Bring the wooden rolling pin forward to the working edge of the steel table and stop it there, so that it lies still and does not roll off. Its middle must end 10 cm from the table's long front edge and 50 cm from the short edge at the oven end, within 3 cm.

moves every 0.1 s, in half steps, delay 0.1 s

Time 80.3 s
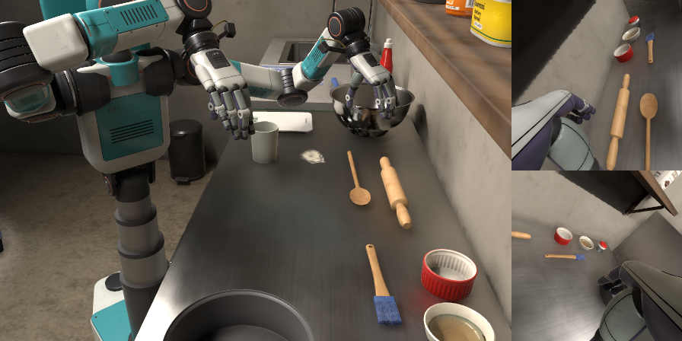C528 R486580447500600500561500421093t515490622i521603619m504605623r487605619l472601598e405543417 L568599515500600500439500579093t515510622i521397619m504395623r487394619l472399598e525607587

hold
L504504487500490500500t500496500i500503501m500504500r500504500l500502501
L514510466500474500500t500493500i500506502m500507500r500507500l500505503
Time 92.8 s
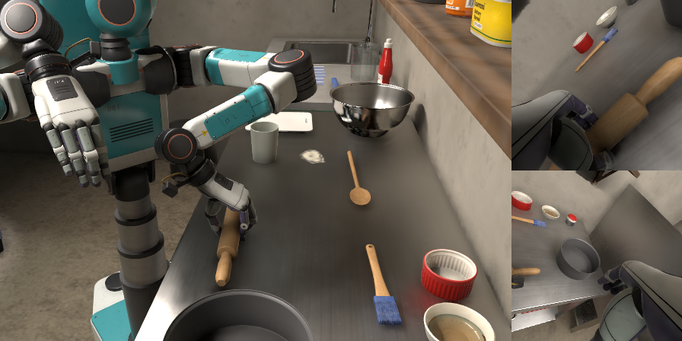C528 R433580407500600500561500421093t515490622i521603619m504605623r487605619l472601598e341560412 L485639441501600505401500513030t516477622i522432623m505432623r487432619l473428608e519571494

hold
hold
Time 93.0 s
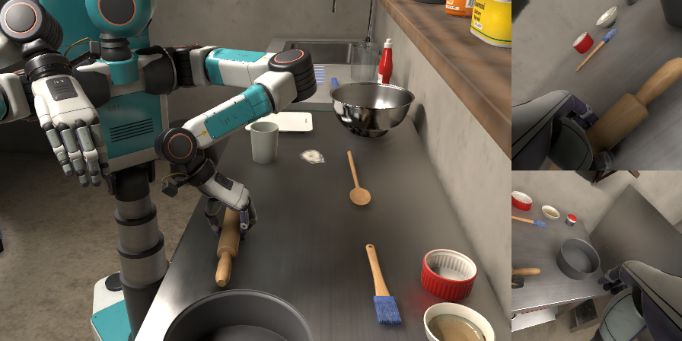C528 R433580407500600500561500421093t515490622i521603619m504605623r487605619l472601598e341560412 L485639441501600505401500513030t516477622i522432623m505432623r487432619l473428608e519571494

L500500500t503474491i498515496m500508497r501504499
Lt501500500i500499500m500501500r500501500
R500498502 Lt500501500m500499500r500499500l500499500
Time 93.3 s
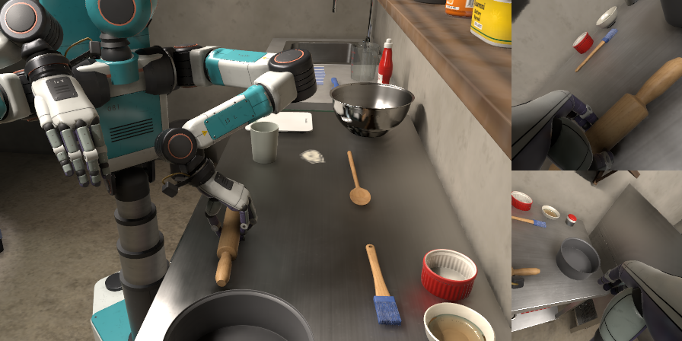C528 R433580407500600500561500421093t515490622i521603619m504605623r487605619l472601598e341560412 L485640441501600505401500513030t516477622i522432623m505432623r487432619l473428608e519571494

Li501499500m500499500
Lt500499500i500499500m500499500r500498500l500498500
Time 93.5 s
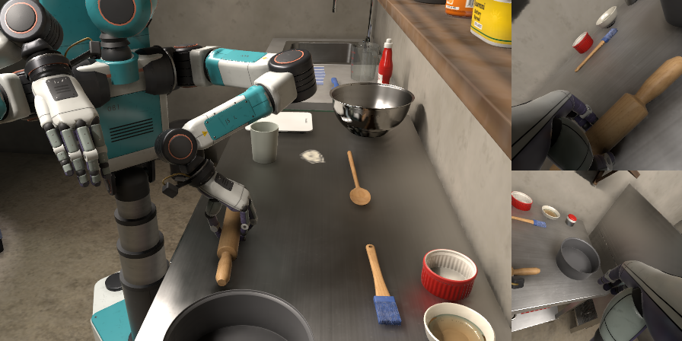C528 R433580407500600500561500421093t515490622i521603619m504605623r487605619l472601598e341560412 L485640441501600506401500513033t516480622i522430623m505432623r487432620l473428608e519571494

R498498500 Lt500500499i500499500m500499500l500498500
Lt500504499i500496500m500495500r500495500l500495499
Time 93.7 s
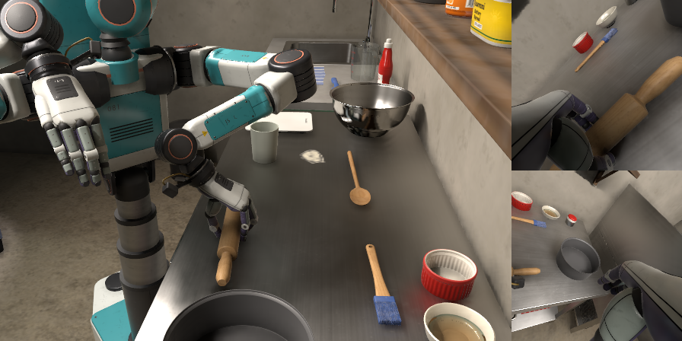C528 R433580407500600500561500421093t515490622i521603619m504605623r487605619l472601598e341560412 L485640441501600506401500513035t516480622i523429623m505431623r487431619l473427608e519571494

Lt499507499i500491500m500490500r500492500l499491498
Lt499508500i499488500m499489500r500490500l500491498
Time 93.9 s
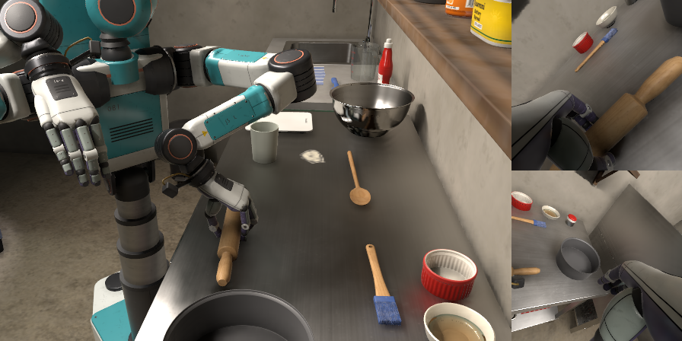C528 R433579407500600500561500421093t515490622i521603619m504605623r487605619l472601598e341560412 L485639441501600506401500513037t516481622i522428623m505429623r487429620l473425608e519571494

Lt499507501i499488500m499489500r500489500l500491498
Lt500506501i499491500m499492500r500490500l500491497
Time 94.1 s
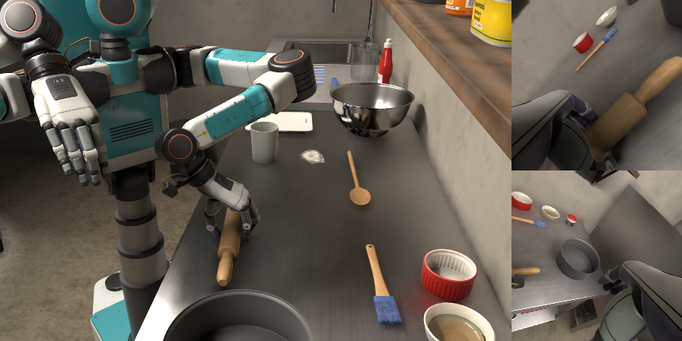C528 R432579407500600500561500421093t515490622i521603619m504605623r487605619l472601598e341560412 L485639441501600506401500513049t515486621i522421623m505422623r487423620l473419606e519571494

Li499496500l499493498
Lt500502500i499500500m500498500r500497500
